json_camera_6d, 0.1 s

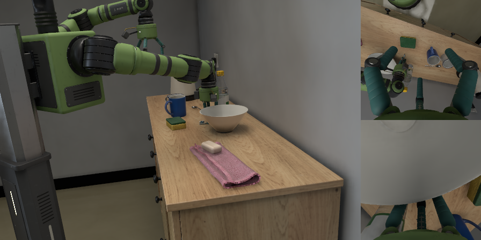R 133 3 1374, 9 98 20, -78 19 -59, 17. L -129 -254 1342, 8 96 27, -80 -10 60, 102. Camera 1197, -8 -96 -27
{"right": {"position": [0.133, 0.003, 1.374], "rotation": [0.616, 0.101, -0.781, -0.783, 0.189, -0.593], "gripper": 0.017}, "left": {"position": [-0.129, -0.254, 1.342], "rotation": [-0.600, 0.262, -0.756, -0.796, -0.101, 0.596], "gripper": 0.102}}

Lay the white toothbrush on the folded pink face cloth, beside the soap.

{"right": {"position": [0.126, -0.016, 1.370], "rotation": [0.616, 0.100, -0.782, -0.783, 0.188, -0.593], "gripper": 0.000}, "left": {"position": [-0.129, -0.254, 1.342], "rotation": [-0.600, 0.261, -0.756, -0.796, -0.101, 0.596], "gripper": 0.102}}
